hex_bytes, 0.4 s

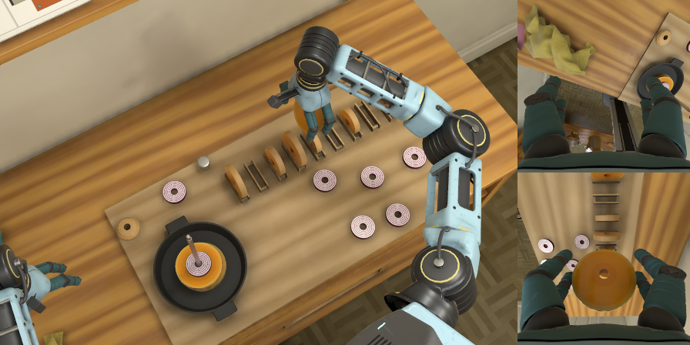R 76 1171 623, -4 100 -2, -50 -1 87, 83, tips 19 -50 131, 19 50 131, -19 53 131, -19 -53 131. L -399 1115 223, 0 100 0, 62 0 78, 112, tips 19 66 131, 19 -66 131, -19 -66 131, -19 66 131. Base. Camera 1408, -2 92 39, 100 2 0

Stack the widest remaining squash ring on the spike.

C986E47177F3BB880140F8008008008008008008007E280380081D802800800800800800800000800800800800800800800800800800800800800800800
